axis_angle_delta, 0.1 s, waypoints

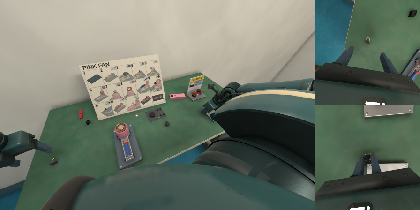R 286 -533 17, 34 -2 -94, -2 -100 1, 19. L 459 226 114, 17 -2 -98, -8 -100 0, 78. Base. Camera 96 -47 503, 58 -41 -71, -58 -82 0

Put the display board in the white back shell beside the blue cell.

right position: -0.1 0.0 0.0; rotation: -0.56 0.60 -0.57 0.4; gripper: 0.0
left position: 0.0 0.0 0.0; rotation: 0.06 -0.41 -0.91 0.9
base: 0.0 0.0 0.0
